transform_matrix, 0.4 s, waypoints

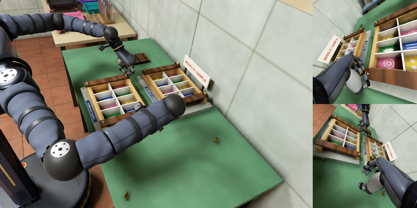R 459 -475 173, 0 0 -100, 58 82 0, 30, tips 15 24 125, 24 69 125, 6 69 125, -10 40 66, -22 39 60. L 579 -31 85, 0 0 -100, -41 91 0, 3, tips 18 -34 106, 18 -58 107, 6 -45 63, -10 -42 56, -22 -42 51. Base. Camera 68 -884 801, 48 55 -68, 80 -60 9
right matrix: -0.816 0.578 0.000 0.459 0.578 0.816 0.000 -0.475 0.000 0.000 -1.000 0.173; gripper: 0.030; thumb: 0.015 0.024 0.125; index: 0.024 0.069 0.125; middle: 0.006 0.069 0.125; ring: -0.010 0.040 0.066; little: -0.022 0.039 0.060
left matrix: -0.912 -0.411 0.002 0.579 -0.411 0.912 -0.004 -0.031 0.000 -0.004 -1.000 0.085; gripper: 0.003; thumb: 0.018 -0.034 0.106; index: 0.018 -0.058 0.107; middle: 0.006 -0.045 0.063; ring: -0.010 -0.042 0.056; little: -0.022 -0.042 0.051
base: 0.000 0.000 0.000

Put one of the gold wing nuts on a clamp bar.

right matrix: -0.816 0.578 -0.001 0.459 0.578 0.816 0.000 -0.475 0.000 0.000 -1.000 0.173; thumb: 0.015 0.024 0.124; index: 0.023 0.069 0.125; little: -0.021 0.039 0.060
left matrix: -0.912 -0.411 0.000 0.579 -0.411 0.912 -0.002 -0.031 0.001 -0.002 -1.000 0.083; gripper: 0.000; thumb: 0.017 -0.037 0.105; index: 0.019 -0.053 0.105; middle: 0.006 -0.045 0.062; ring: -0.011 -0.042 0.056
